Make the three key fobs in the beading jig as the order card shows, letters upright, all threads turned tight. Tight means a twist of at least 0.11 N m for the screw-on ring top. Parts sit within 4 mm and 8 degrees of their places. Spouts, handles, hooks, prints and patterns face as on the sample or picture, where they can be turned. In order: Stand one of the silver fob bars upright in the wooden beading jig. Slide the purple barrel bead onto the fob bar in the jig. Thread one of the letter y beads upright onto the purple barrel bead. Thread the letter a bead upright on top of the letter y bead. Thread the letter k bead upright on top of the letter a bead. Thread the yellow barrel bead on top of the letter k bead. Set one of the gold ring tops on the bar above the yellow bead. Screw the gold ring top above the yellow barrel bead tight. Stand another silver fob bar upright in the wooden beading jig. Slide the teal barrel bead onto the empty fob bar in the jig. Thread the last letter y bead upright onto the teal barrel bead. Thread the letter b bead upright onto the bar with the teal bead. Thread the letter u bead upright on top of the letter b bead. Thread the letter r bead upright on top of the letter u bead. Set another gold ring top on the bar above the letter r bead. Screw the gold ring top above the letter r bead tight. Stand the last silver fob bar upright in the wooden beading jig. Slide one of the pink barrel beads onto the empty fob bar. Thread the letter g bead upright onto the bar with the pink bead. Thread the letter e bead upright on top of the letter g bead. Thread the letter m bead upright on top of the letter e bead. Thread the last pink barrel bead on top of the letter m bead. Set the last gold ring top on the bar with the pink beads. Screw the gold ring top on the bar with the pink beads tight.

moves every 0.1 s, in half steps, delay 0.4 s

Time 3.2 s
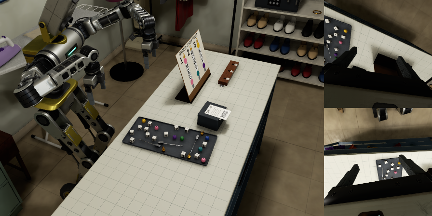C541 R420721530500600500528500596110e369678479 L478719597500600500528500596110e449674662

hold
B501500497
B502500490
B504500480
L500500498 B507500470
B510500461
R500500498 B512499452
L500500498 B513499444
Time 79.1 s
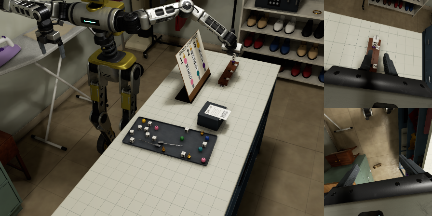C541 R357701590500600500591500459110e301648634 L601750660532578554586500449031e526671654

L486494426503536496500e496484497
L482492425503536496500
L479492427503538496500
L475494426501538496500
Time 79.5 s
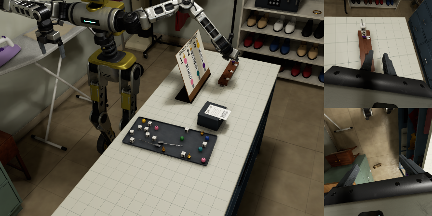C541 R357701590500600500591500459110e301648634 L599749644549574546568500427027e525663651

L473494426500538498500
L471492425500538500500
L469492427500538500500
L465492428500538500500
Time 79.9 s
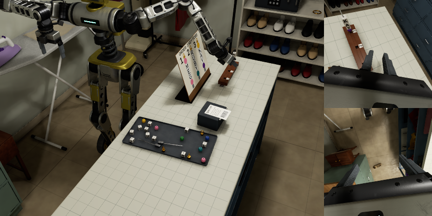C541 R358701590500600500591500459110e301649634 L595747628562572532545500411027e525660650

L461492427500538500500
L459492427500538500500
L457492429500540502500
L454494430499538504500
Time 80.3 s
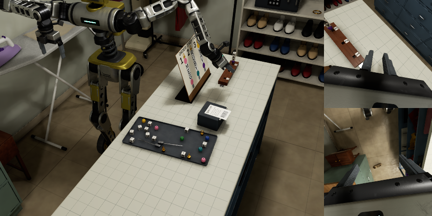C541 R358701590500600500591500459110e301649634 L589745612569571513518500402027e524656649

L451494434499538504500
L450494433501538504500
L447494437501538504500
L442496438501538504500
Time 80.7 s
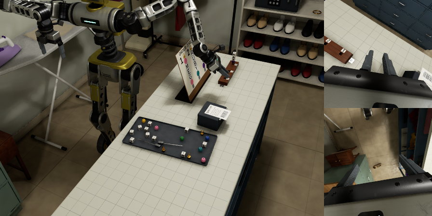C541 R358701590500600500591500459110e301649634 L580744596570571492489500401027e523655649

L440496440501538504500
L440498442503538505500
L437500445505538505500
L436500449505538507500
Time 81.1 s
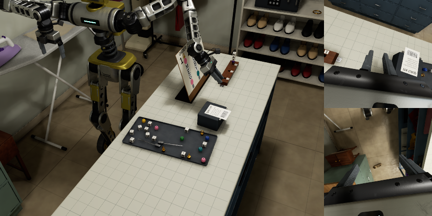C541 R358701590500600500591500459110e301649634 L569742582563573474461500408027e523653648

L434502451505538507500e497484471
L431502454503538505500e498484469
L431504456505538505500e498486467
L430506460505536505500e498488465
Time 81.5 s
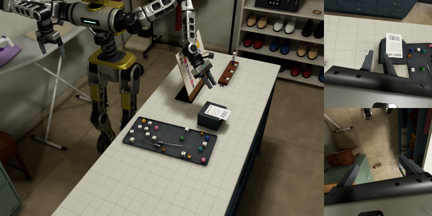C541 R358701590500600500591500459110e301649634 L556742569551576459437501423027e523651644

L430508462506536503500e499490463
L427510466506538503500
L426512470507538503500
L428514474507538503500
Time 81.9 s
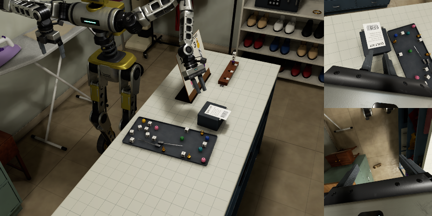C541 R358701590500600500591500459110e301649634 L541742559534580450417500444027e523648638

L427514476506538501500
L427518478506538501500
L428520482506538501500
L429522487506538501500
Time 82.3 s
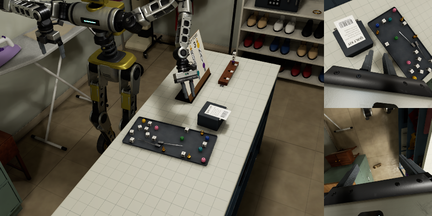C541 R358701590500600500591500459110e301648634 L525744551518583447405500469027e522646629

L427524488504538499500
L428528492504536499500e495514452
L429530497504538501500
L445524498504530501500
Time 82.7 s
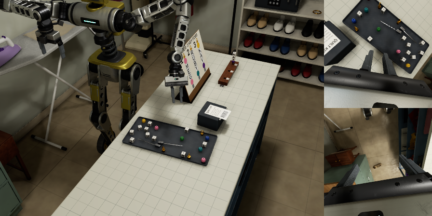C541 R358701590500600500591500459110e301648634 L509748546502586448400500497027e521646620

L474512499
hold
hold
L500500500500500500500
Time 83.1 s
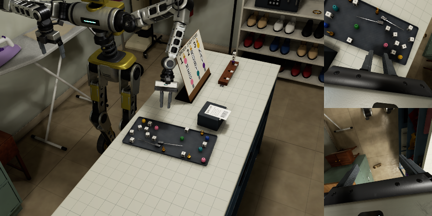C541 R358701590500600500591500459110e301648634 L494754545488587453403500526027e520649609

L486508499500510500500
L457524502502524498500
L438536505502534498500
L431540507500538500500
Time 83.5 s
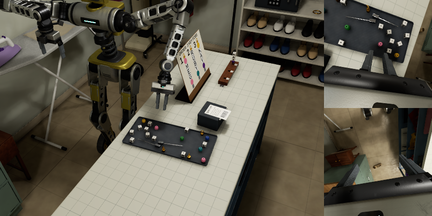C541 R358701590500600500591500459110e301648634 L490756545485588454405500531027e520650607

L435542508500538500500
L437542510500538500500
L447538512500532500500
L462526509500522500500
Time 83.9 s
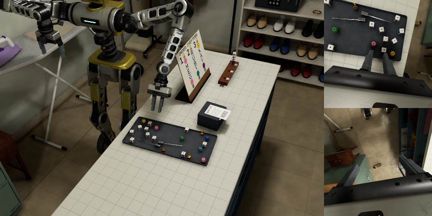C541 R358701590500600500591500459110e301648634 L482760545479588458411500545027e520654603

L479514504500512500500e496512487
hold
hold
L500500500
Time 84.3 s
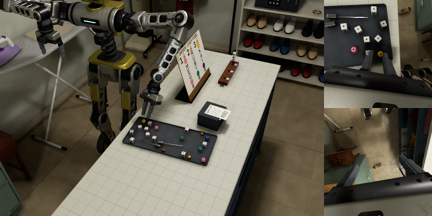C541 R357701590500600500591500459110e301648634 L469769547468588465426500568027e520664596

hold
L500508500
L500522498
L500532498
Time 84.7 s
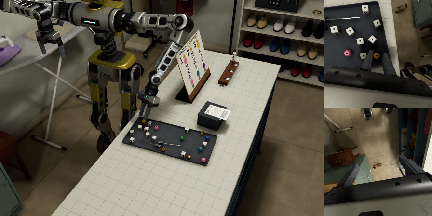C541 R357701590500600500591500459110e301649634 L466771548467588467430500571027e520666594

L500534498
L498526498
L500512500
hold
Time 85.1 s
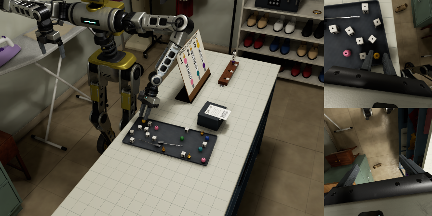C541 R357701590500600500591500459110e301649634 L466773547467588467430500571027e520669594

hold
hold
L500500500500500500486
hold
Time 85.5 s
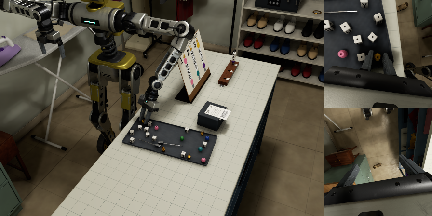C541 R358701590500600500591500459110e301649634 L466779547467588467430500571027e521676595

hold
hold
hold
hold
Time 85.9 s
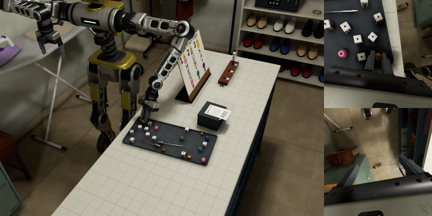C541 R358701590500600500591500459110e301649634 L466778547467588467430500571017e521675595

L500484500
L502466498500498500500
L514448499500492500500
L530440502500482500500
L546444503500472500500
L557456503500466500500
L563464502500464500500
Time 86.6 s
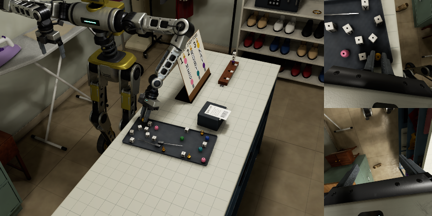C541 R358701590500600500591500459110e301649634 L466775547467588467430500571018e521671595

L563466502500462500500
L562466504500462500500
L562466506500462502500
L562468506498464502500
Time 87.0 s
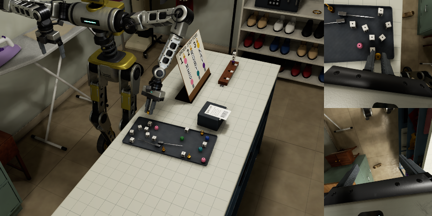C541 R357701590500600500591500459110e301649634 L476763547474588461417500556018e520657600

L562472508498464500500
L562474508498464500500
L561474510498462500500e498480534
L563476510496462499500e498482534
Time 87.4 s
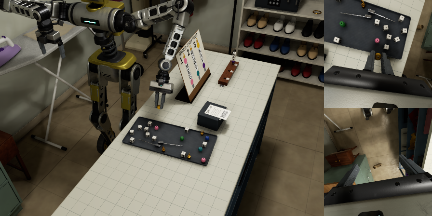C541 R358701590500600500591500459110e301649634 L489756548485588455405500531018e521650610

L563478512496464499500e498488534
L563480514496464499500
L560480515496462499500
L560482515496462497500
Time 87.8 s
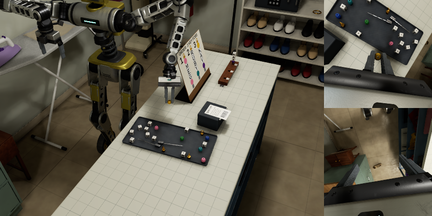C541 R358701590500600500591500459110e301648634 L503750550498587451400500503018e521645619

L562484518496464497500
L561486520496464497500
L561486524496462497500
L558488525496462497500e498498520
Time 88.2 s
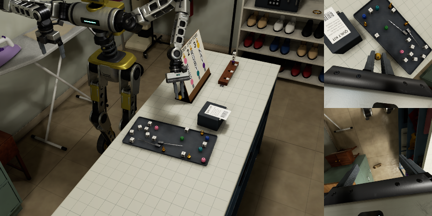C541 R358701590500600500591500459110e301649634 L516745553512585450403499475018e521643627

L558490527496464497500e497496516
L560492528496464497500
L559494532496462497500
L556496535497462495500
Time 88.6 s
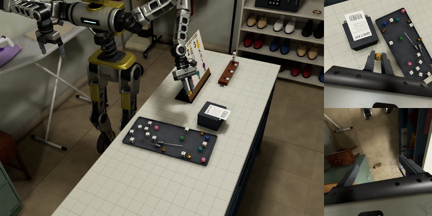C541 R358701590500600500591500459110e301649634 L529742558528584453414500450018e521643633

L556496537497464495500
L556498539497464495500
L555500543499462496500
L555500545499462496500
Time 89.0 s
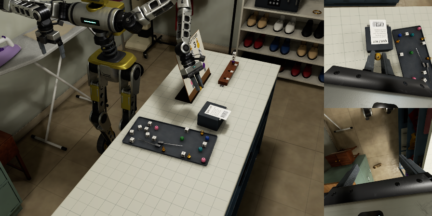C541 R358701590500600500591500459110e301649634 L542740564541582460431500427018e521644637

L552500547499464496500e500498500
L552502550498464498500
L550504556500464498500
L550504558500462498500
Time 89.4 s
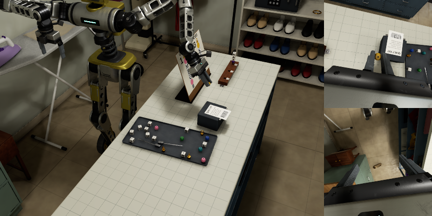C541 R358701590500600500591500459110e301649634 L554739573554580472454500411018e521645640

L549504562500462498500
L545506563500464498500
L544506567500464498500
L543506571500462500500
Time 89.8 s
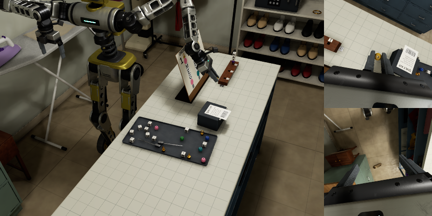C541 R358701590500600500591500459110e301648634 L566740584561578487480500402018e521645640

L543506573500462500500
L542506577500462502500
L540508581500464502500
L537508584499464504500
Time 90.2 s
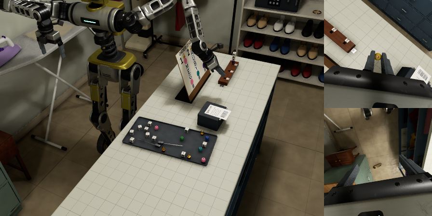C541 R358701590500600500591500459110e301648634 L576741598563577505508500400018e522646641

L537506586499464504500
L536504588497462506500
L533506592497462506500e503524525
L531504595497464506500e504530531
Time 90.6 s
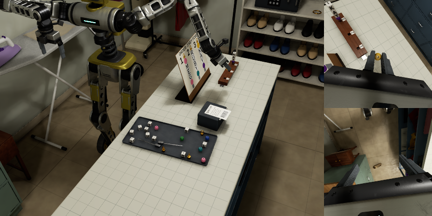C541 R358701590500600500591500459110e301648634 L585743615558578522536500407018e522648642

L528504589495468505500
L518502556495480503500
hold
hold
